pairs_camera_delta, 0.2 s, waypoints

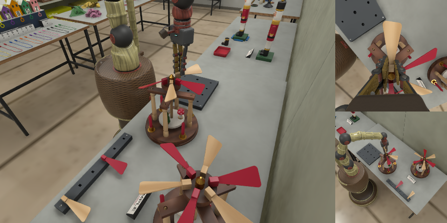R 56 -179 839, 1 78 63, 53 53 -66, 15. Base. Camera 726, -3 -75 -66

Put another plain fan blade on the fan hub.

position x=+1 y=+9 z=+9 rotation rx=-0.5 ry=-0.3 rz=+1.1 grip=-15 | base forward=+0 left=+0 turn_left=+0.0
